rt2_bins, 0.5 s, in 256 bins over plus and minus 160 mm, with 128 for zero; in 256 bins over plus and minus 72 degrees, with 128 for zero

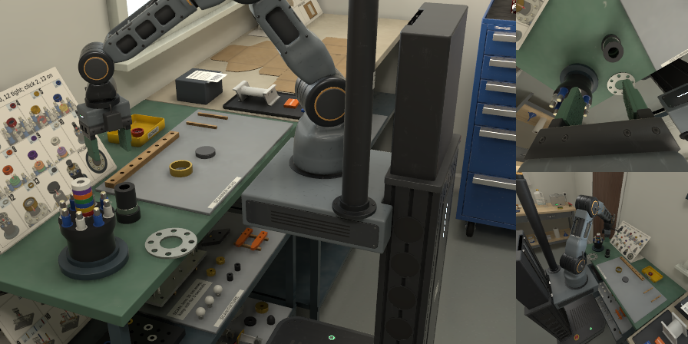R 451 262 1017, 0 1 -100, -50 -87 0, 62. Base. Camera -353 1289 1626, 36 -80 -47, -92 -40 -3

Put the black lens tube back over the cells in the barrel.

0 133 100 65 128 128 155 88 128 128 128
